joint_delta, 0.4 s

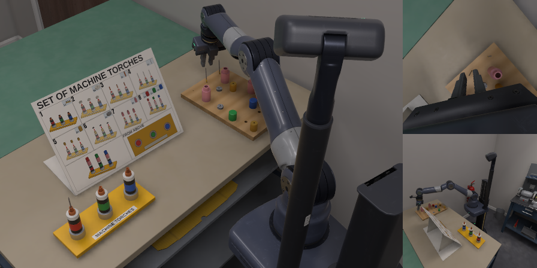R joints 12 66 28 0 72 1, 755 -153 105, 25 -6 -97, -22 -97 0, 18. Torso joints 520. Base. Camera -514 693 1147, 62 -40 -67, -54 -84 0

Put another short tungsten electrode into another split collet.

R499512530500459501500 B500500500
